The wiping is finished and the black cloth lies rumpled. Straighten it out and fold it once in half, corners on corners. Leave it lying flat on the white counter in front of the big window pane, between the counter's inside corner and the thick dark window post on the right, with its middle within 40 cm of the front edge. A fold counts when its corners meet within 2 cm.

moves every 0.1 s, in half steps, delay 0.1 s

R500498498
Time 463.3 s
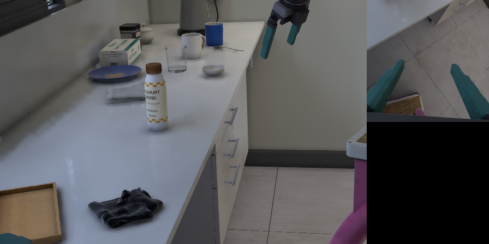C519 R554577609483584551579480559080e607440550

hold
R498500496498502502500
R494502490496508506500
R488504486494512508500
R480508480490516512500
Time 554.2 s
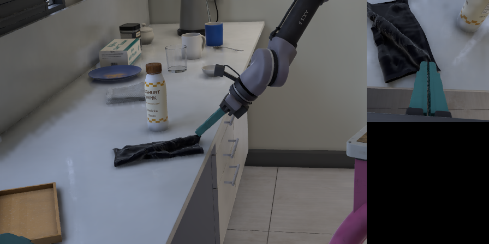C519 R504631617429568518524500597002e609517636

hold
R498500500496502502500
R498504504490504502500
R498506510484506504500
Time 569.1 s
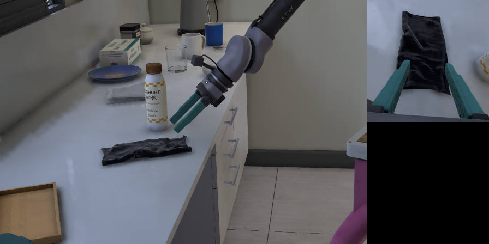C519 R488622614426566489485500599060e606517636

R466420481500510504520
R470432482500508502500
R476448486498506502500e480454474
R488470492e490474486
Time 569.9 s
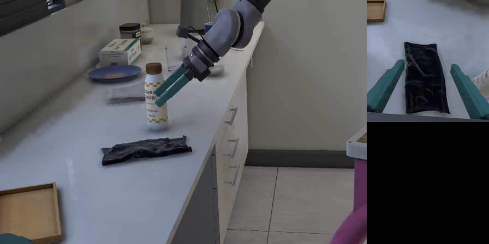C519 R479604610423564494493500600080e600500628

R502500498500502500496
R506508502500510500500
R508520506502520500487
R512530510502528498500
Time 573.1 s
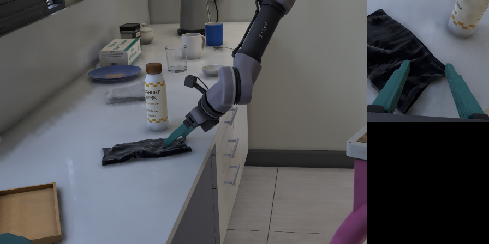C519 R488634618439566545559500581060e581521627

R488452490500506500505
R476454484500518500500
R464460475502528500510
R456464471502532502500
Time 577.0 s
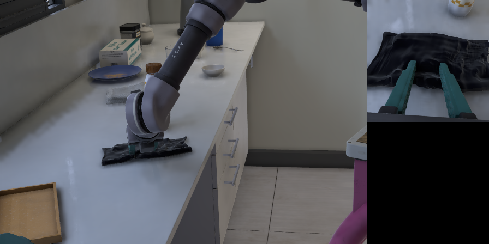C519 R468635602484565575598500521040e540528591

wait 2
R502496498
R500484500
R498470502500500500497
R486462510e508484506
R468462521502500502500e506496506
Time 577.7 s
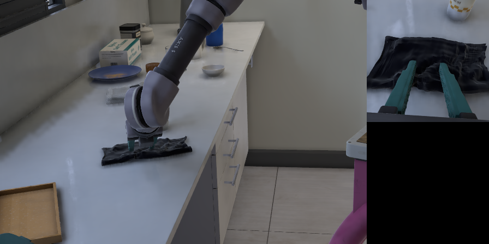C519 R468631603484565575598500521040e540525591

R449476537e498514500
R439492543504500502500e490532496
R447506537
R464516525504498502500
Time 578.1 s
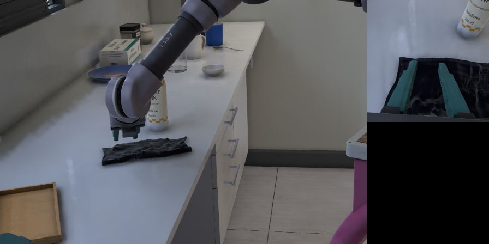C519 R456628611484563576598500520037e540528591

R482522514
R494524504
R500522498
R500516498
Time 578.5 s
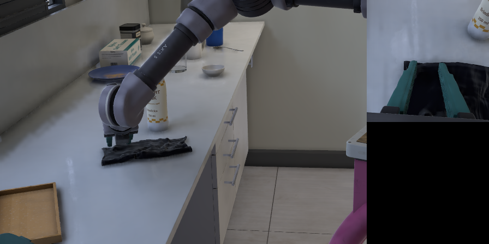C519 R453633614483562577598500521037e538535589

R500508498
R502502498500500500521
hold
hold
hold
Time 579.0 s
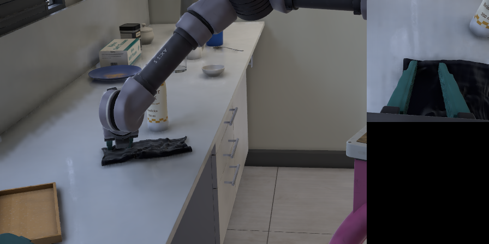C519 R453635614483562577598501521037e537537589

hold
hold
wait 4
R502496498
R502484498
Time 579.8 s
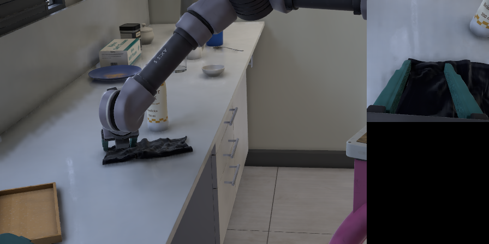C519 R453635614483562577598501521057e537537588

R502470498498500500503e508482510
R510450494498496500500e516462518
R520436488500490500508e524438522
R536428477500482500500e536418531
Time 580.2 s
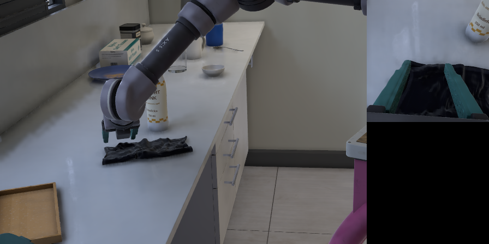C519 R454628613482563576597501523058e539532591

R553426467500474500506e549406537
R561424463500470498500e559404537
R561426461498468498505e563408533
R559424461498470498500e566412529
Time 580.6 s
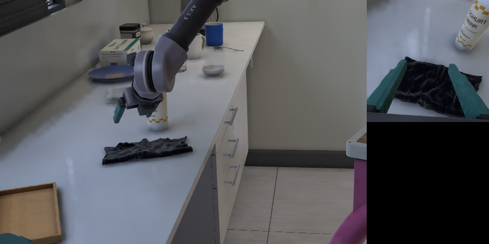C519 R465612605467563570590500543077e549512598

R559426463498470498504e568418523
R549438467498474498500e562432517
R538452475500480500500e548450513
R522472484500490500500e526474506
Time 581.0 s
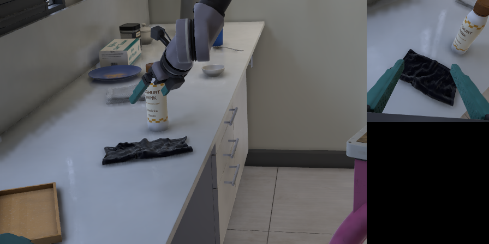C519 R476597598453564561579500561080e564495603

hold
hold
hold
hold
hold
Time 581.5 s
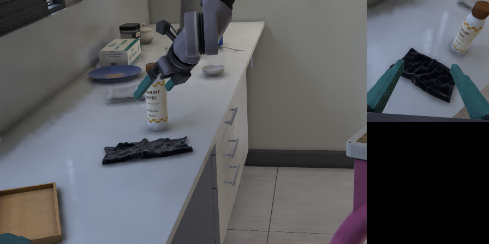C519 R478596597452564560578500563080e567491604

hold
R498498496
hold
R500496496
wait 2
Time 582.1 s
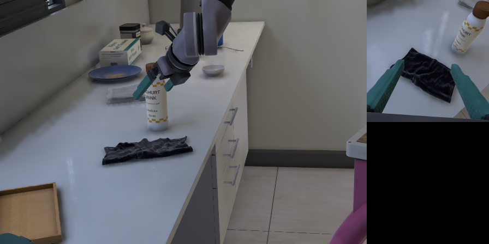C519 R478596597452564560578500563080e567491603

R484516506500496500490
R464536513500494500474
R448552521502492502500
R438560523502490502468e472578522
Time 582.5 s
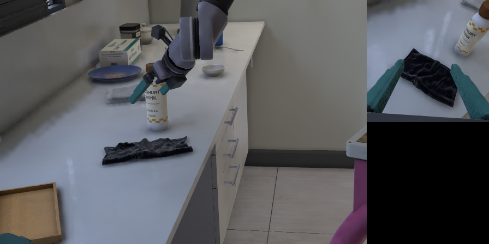C519 R474600598451564559576500565069e565496605

R434568527502488502500
R434568527502488502484
R434568527502488502500
R434564525500488502491
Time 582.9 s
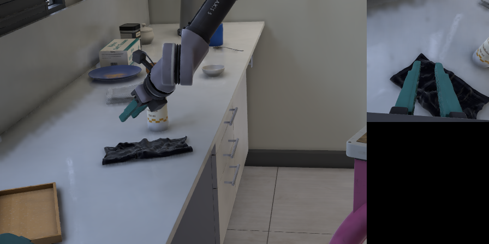C519 R459614604446563555571500570021e558513608

R448560521500492502500e482572504
R462554513502494502500
R480544506
R494532502500498502500
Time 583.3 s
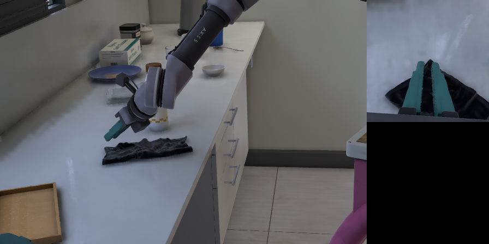C519 R447628609442562552567500575012e553528608

R500524500
R500518500
R500510498
hold
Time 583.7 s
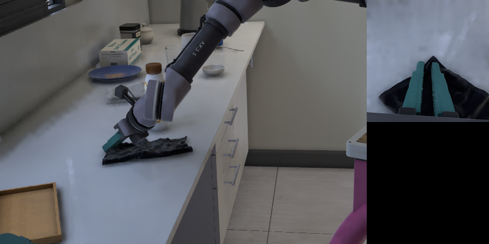C519 R446635610441562552566500575012e552534608

R496498494
R488498492
R482498490
R480498488
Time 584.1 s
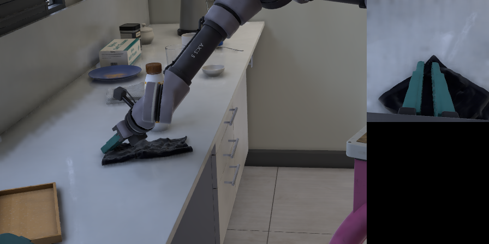C519 R445635609441561552566500575012e551534607

R480498490
R484496492
R492484494
R500470496
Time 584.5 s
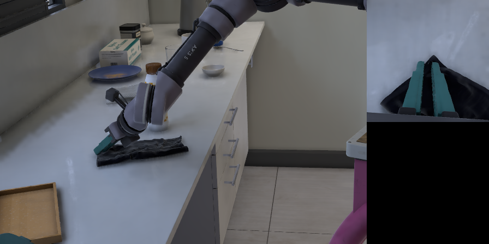C519 R441635608441562552566500575012e548535604

R508456500500498500500
R518448498500494500516e524458520
R540442499500484500500e547444539
R564442497500474498531e571432553
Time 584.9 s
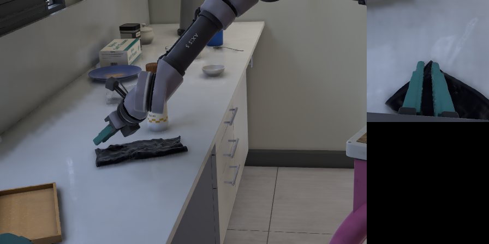C519 R442627607440562551564500577012e551528606

R576442497500468498500
R578444495498468498540
R578442495498468498528
R580442495500468498519
